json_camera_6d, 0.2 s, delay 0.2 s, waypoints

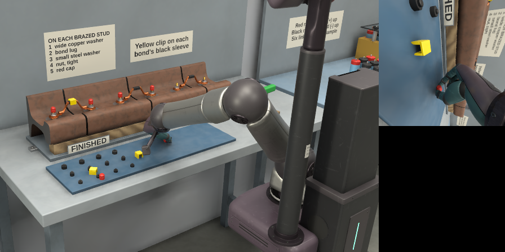R -78 41 1638, 43 41 80, -78 -28 56, 3, tips 15 33 124, 16 58 126, 7 44 71, -9 40 63, -21 39 56. Base. Camera 1539, 4 -91 -41
{"arm": {"position": [-0.078, 0.041, 1.638], "rotation": [-0.461, 0.864, -0.201, -0.778, -0.285, 0.560], "gripper": 0.003, "thumb": [0.015, 0.033, 0.124], "index": [0.016, 0.058, 0.126], "middle": [0.007, 0.044, 0.071], "ring": [-0.009, 0.040, 0.063], "little": [-0.021, 0.039, 0.056]}, "base": [0.000, 0.000, 0.000]}

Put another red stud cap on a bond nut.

{"arm": {"position": [-0.078, 0.042, 1.639], "rotation": [-0.461, 0.864, -0.202, -0.778, -0.284, 0.561], "gripper": 0.000, "thumb": [0.016, 0.038, 0.123], "index": [0.017, 0.053, 0.124], "middle": [0.007, 0.044, 0.069], "ring": [-0.010, 0.041, 0.061], "little": [-0.021, 0.040, 0.055]}, "base": [-0.001, 0.000, 0.000]}
